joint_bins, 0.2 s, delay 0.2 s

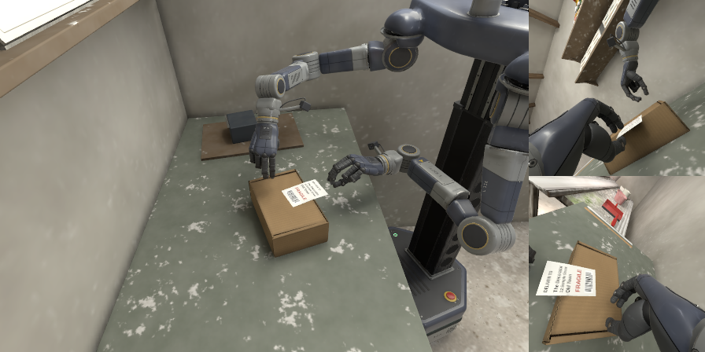R joints 33 80 -77 76 87 -64 -22, 583 -76 984, 6 -2 -100, 49 87 1, 25, tips 15 25 124, 23 66 125, 6 66 125, -10 40 66, -21 39 59. L joints 40 27 -126 108 -73 -90 88, 414 3 938, 84 1 -54, -54 0 -84, 13, tips 16 -34 123, 23 -61 125, 6 -62 124, -10 -40 66, -21 -39 59. Torso joints 573. Base. Camera 800 626 1575, -21 -74 -64, -94 34 -9

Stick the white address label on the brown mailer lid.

125 121 127 121 127 130 116 61 128 127 128 128 130 128 128 130 128 129 128 129 128 128 128 128 128 128 128 128 128 128 52 128 131 129 129 126 129 128 126 129 128 128 128 128 128 128 128 128 128 128
